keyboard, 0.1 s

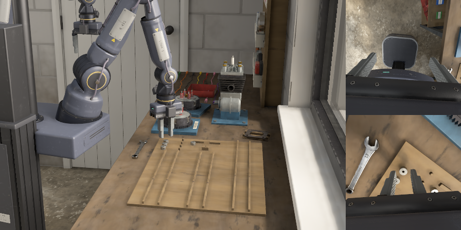R -24 624 1677, 0 100 0, 86 0 52, 29. L -347 377 1996, 0 100 0, 94 0 -33, 110. Base. Camera 668, 0 31 95, 100 0 0

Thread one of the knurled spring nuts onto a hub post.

R> f4
